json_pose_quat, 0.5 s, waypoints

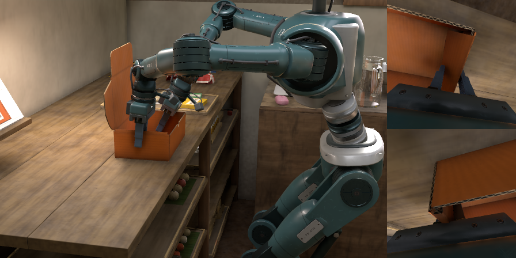R 508 -50 24, 44 2 -90, -3 100 0, 9. L 503 182 54, 10 1 -99, -4 100 0, 32. Base. Camera 32 1606 552, 21 -93 -30, -98 -22 1
{"right": {"position": [0.508, -0.050, 0.024], "rotation": [0.227, -0.016, 0.974, 0.006], "gripper": 0.009}, "left": {"position": [0.503, 0.182, 0.054], "rotation": [0.051, -0.021, 0.998, 0.002], "gripper": 0.032}, "base": [0.000, 0.000, 0.000]}

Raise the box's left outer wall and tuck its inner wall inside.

{"right": {"position": [0.510, -0.050, 0.015], "rotation": [0.234, -0.014, 0.972, 0.006], "gripper": 0.008}, "left": {"position": [0.507, 0.192, 0.043], "rotation": [0.230, -0.023, 0.973, 0.008], "gripper": 0.008}}
